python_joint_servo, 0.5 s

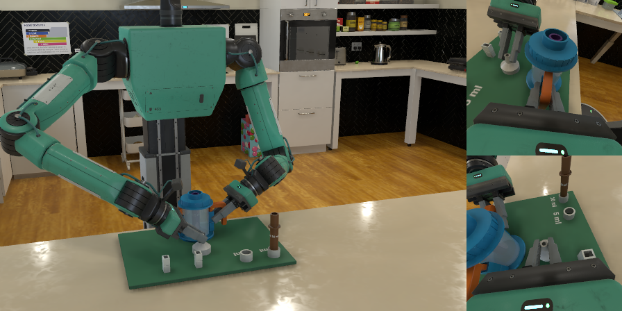R joints 61 41 -90 85 -57 38 -74, 604 -83 935, 4 80 -60, 100 -5 0, 16. L joints 13 15 -28 102 -113 72 -58, 501 -10 940, 4 -84 -53, -100 -5 0, 18. Torso joints 787. Base. Camera 1792 -449 1515, -90 34 -28, 36 93 0
right.servo_j([1.070, 0.708, -1.567, 1.489, -0.986, 0.656, -1.287])
right.gripper.move(0.016)
left.servo_j([0.224, 0.261, -0.481, 1.774, -1.964, 1.257, -1.008])
left.gripper.move(0.018)
torso.move(0.787)
base.move(0.000, 0.000, 0.000)

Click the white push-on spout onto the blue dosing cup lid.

right.servo_j([1.104, 0.728, -1.572, 1.530, -0.998, 0.661, -1.241])
right.gripper.move(0.000)
left.servo_j([0.224, 0.260, -0.482, 1.773, -1.965, 1.257, -1.006])
left.gripper.move(0.000)
